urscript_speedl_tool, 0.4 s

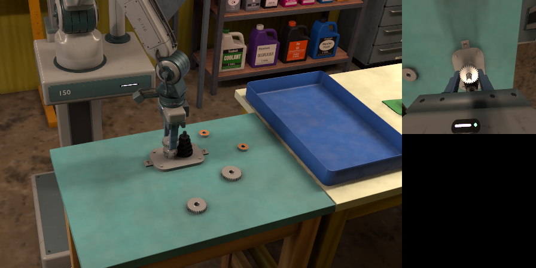R -30 804 1094, 0 100 0, -31 0 95, 42. Base. Camera 1676, 4 58 81, 100 -7 0

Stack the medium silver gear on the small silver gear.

speedl(in_tool([0.000, 0.000, 0.042, 0.00, 0.00, 0.00]), a=5)
rq_move(182)
set_base([0.000, 0.000, 0.000])
